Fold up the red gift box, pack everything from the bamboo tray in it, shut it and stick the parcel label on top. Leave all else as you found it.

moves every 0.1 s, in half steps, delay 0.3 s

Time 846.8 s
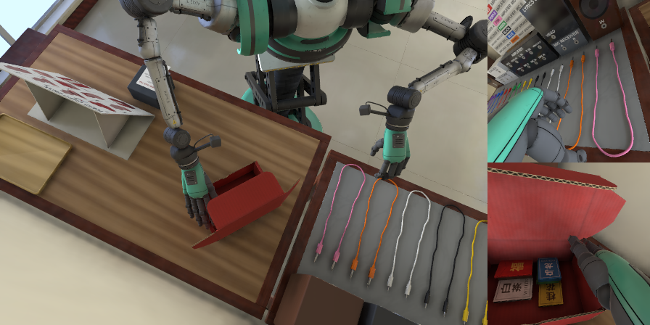C570 R486718305540591500500500400030t556604574i527645595m504653602r482645598l460622585e452621392 L612712327501600491494509599059t515490625i521416625m504416625r488416622l472414609e679668406

hold
hold
hold
hold
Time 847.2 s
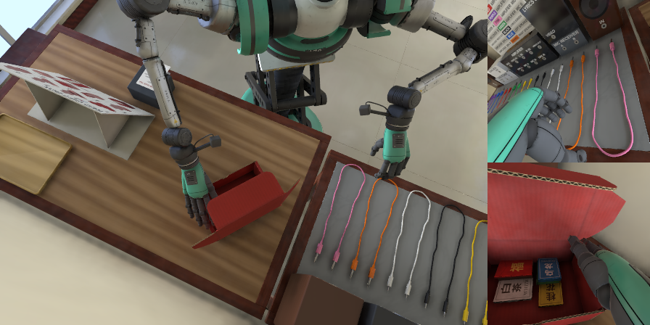C570 R486718305540591500500500400030t556604574i527645595m504653602r482645598l460622585e449623394 L612712327501600491494509599059t515490625i521416625m504416625r488416622l472414609e679668406

R464496511e489502520
R427494522e481506538
R405490528
R411492528
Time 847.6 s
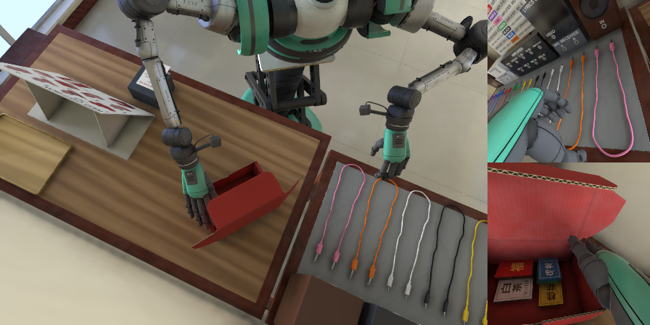C570 R486718305540591500500500400030t556604574i527645595m504653602r482645598l460622585e449624394 L612712327501600491494509599059t515490625i521416625m504416625r488416622l472414609e679668406

R442494517
hold
hold
hold
